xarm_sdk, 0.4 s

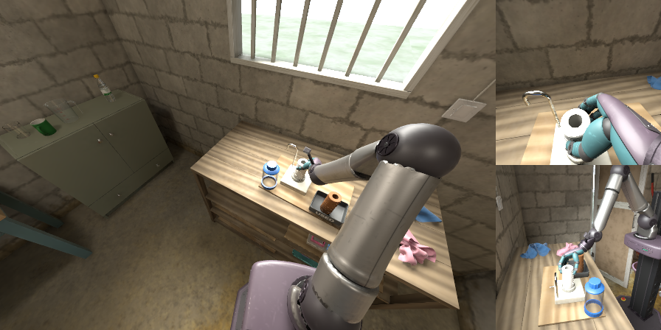R 632 1 151, 44 46 -77, 72 -69 0, 49, tips 15 14 124, 21 78 125, 4 78 125, -13 72 122, -27 73 109. Base. Camera 19 169 796, 65 13 -75, 20 -98 0
arm.set_servo_cartesian([632.3, 1.2, 150.8, 179.7, -39.3, 46.5])
arm.set_gripper_position(436)
arm.move_thumb(14.7, 13.7, 124.1)
arm.move_index(21.1, 77.8, 125.5)
arm.move_middle(4.0, 78.1, 125.2)
arm.move_ring(-13.0, 71.5, 121.5)
arm.move_little(-27.3, 73.1, 109.4)
base.move(0.0, 0.0, 0.0)

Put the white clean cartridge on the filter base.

arm.set_servo_cartesian([629.1, -2.1, 161.6, 179.7, -39.2, 47.3])
arm.set_gripper_position(522)
arm.move_thumb(14.2, 8.2, 124.4)
arm.move_index(21.3, 83.6, 125.8)
arm.move_middle(3.9, 83.7, 125.4)
arm.move_ring(-13.1, 77.7, 121.6)
arm.move_little(-27.3, 79.2, 109.4)
